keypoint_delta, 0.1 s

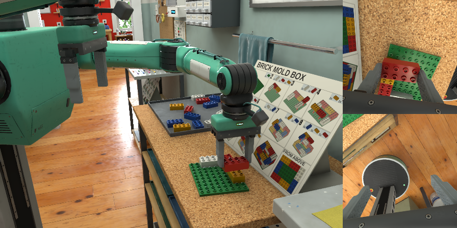R -167 144 584, 0 100 0, -18 0 -98, 110. L 142 373 685, -1 100 1, -98 0 -21, 62. Base. Camera 451, -2 33 94, 100 5 0

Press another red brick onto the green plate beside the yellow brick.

R500501500500500500500499500 L502507487508500508491500494
